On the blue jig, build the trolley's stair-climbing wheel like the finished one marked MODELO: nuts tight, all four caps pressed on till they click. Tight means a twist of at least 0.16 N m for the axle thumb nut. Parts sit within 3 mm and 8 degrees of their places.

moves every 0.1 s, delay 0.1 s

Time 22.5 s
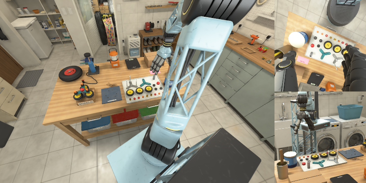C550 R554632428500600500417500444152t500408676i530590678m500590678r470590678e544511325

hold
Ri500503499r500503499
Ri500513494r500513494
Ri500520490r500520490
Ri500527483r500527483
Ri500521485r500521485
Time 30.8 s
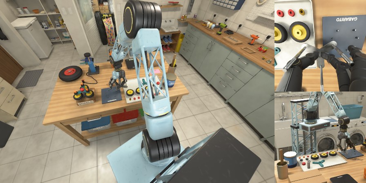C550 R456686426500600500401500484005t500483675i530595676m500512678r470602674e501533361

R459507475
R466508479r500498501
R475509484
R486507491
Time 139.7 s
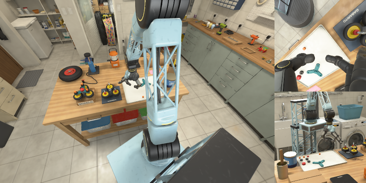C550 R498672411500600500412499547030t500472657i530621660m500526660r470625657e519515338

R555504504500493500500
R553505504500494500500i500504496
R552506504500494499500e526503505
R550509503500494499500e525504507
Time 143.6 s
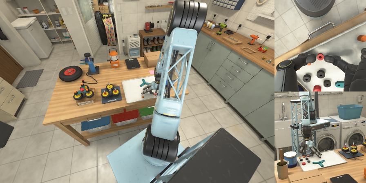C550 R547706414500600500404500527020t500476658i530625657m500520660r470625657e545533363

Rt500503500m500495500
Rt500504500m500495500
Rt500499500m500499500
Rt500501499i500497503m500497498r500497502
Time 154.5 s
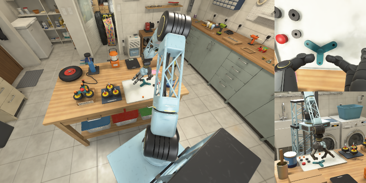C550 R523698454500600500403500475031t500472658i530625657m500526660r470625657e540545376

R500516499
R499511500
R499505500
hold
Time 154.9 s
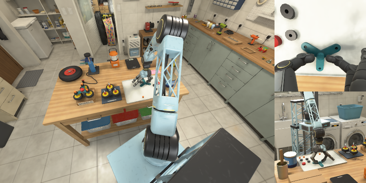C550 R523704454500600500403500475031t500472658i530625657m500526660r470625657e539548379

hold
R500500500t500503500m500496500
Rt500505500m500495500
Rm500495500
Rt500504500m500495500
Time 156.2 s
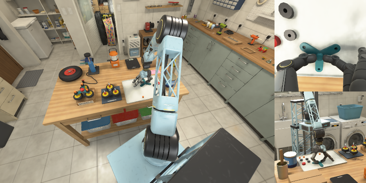C550 R523704454500600500403500475016t500478657i530617663m500517659r470618663e540548379

R500495500i500492506r500492506
R500494500i500492505r500492505
R500491500i500492505r500492505
R500484500i500492505r500492505
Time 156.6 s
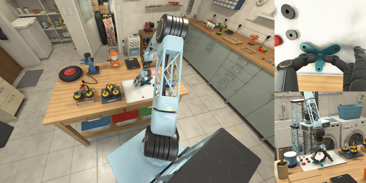C550 R523701454500600500403500475016t500478658i530607670m500517660r470607670e540547377

R499473499i500492505r500492505
R497462498i500492504r500493504
R493454496
R488451494
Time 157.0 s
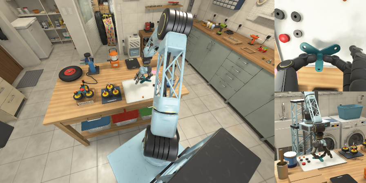C550 R521686453500600501403500475016t500478658i530598675m500517660r470599675e539538369

R481453491i500497501r500498500
R474457488
R467464485r500498501
R460472482r500497501
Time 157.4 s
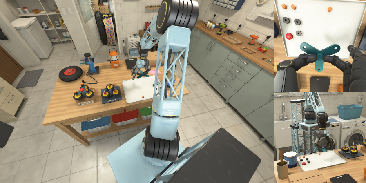C550 R510667448500600501403500475016t500478658i530595676m500517660r470597675e534528359

R456481480
R454488479
R453495478
R452499478
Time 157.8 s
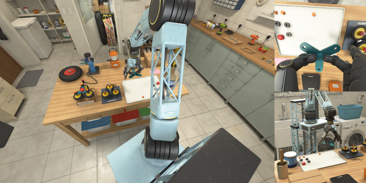C550 R490662439500600501403500475016t500478658i530595676m500517660r470594676e525523353

R452500478
R452500478
R452500479
R453500479
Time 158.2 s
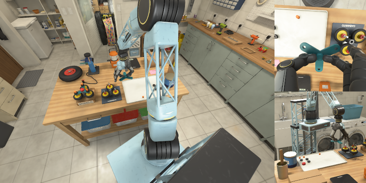C550 R469662430500600500403500475016t500478658i530595676m500517660r470594676e516522350

R454500479
R455500479
R457501480
R459501481
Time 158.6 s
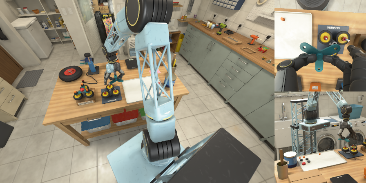C550 R450662421500600500403500475016t500478658i530595676m500517660r470594676e507523349

R465501484
R473501487
R483501492
hold
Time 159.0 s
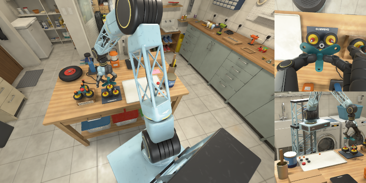C550 R438663415500600500403500475016t500478658i530595676m500517660r470594676e501524348

hold
hold
hold
hold
R500500500
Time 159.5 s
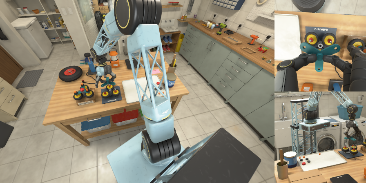C550 R437663415500600500403500475016t500478658i530595676m500517660r470594676e501524348

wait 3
R500509500
R499519500
R499524500
R499523500500500501500
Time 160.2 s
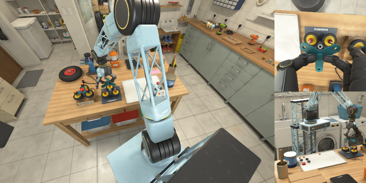C550 R437668415500600500403500475016t500478658i530595676m500517660r470594676e500526352

R500519500
R501515500
R500512499
R500510499
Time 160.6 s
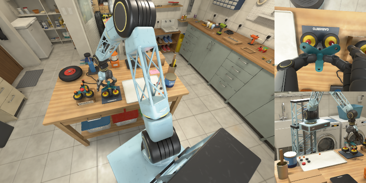C550 R437676415499600500403499475016t500478658i530595676m500517660r470594676e498529355

R500510500
R500510500
R500510500
R500510500
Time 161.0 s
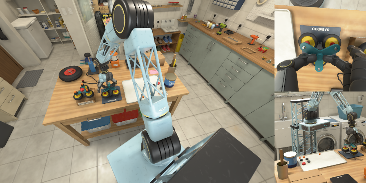C550 R437681415499600500403499475016t500478658i530595676m500517660r470594676e497531357

R500511500
R500510500
hold
R500501500
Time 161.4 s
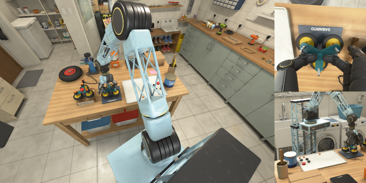C550 R437685415499600500403499475016t500478658i530595676m500517660r470594676e496533359

hold
hold
Rt500507497m500489495
Rt500502499m500496498
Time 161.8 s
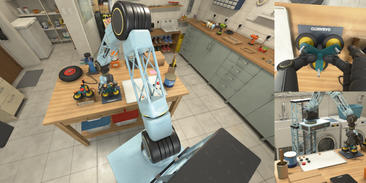C550 R437685415499600500403499475016t500478658i530595676m500517660r470594676e495533359

Rt500499500m500501500
hold
Rt500499500m500501500
Rt500499500
Rt500496500m500503500
Rt500492501i500510495m500508499r500510495
Rt500493500i500519489r500520489
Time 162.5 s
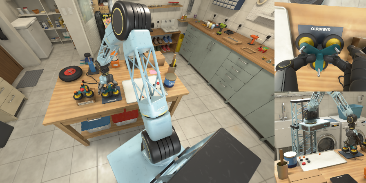C550 R437685415499600500403499475028t500472658i530600674m500524660r470599674e496533359

Rt500497500i500520488m500504500r500520489
Rt500501500i500518488r500515490
Rr500512491
Ri500507494r500509493
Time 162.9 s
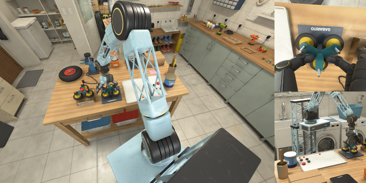C550 R437685415499600500403499475031t500471658i530620661m500526660r470618662e496533359

Ri500504496r500506495
R500498500
R501492500
R501486500r500504497
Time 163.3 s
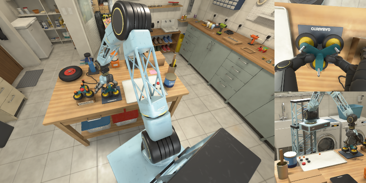C550 R437684415499600500403499475031t500472658i530624657m500526660r470621660e496532358

R500479500
R500476500500500499500r500503497
R500479500
R500484500
